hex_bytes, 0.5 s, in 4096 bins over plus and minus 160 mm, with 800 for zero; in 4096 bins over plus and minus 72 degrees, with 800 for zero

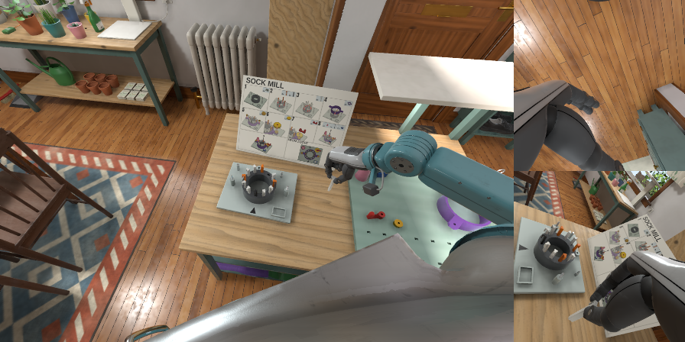R 216 513 352, -1 100 2, -59 -2 81, 1, tips 16 35 124, 17 57 125, 6 45 63. L -254 787 -476, 15 25 -96, 18 -96 -22, 96, tips 15 12 123, 21 -106 124, 4 -106 125. Base. Head -21 54. Camera 1505, 0 81 59, 100 0 0

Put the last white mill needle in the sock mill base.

926B398137F07E8BC9FFF815800807800800800800800800800800800800800800000800800800800800800800800800800800800800800
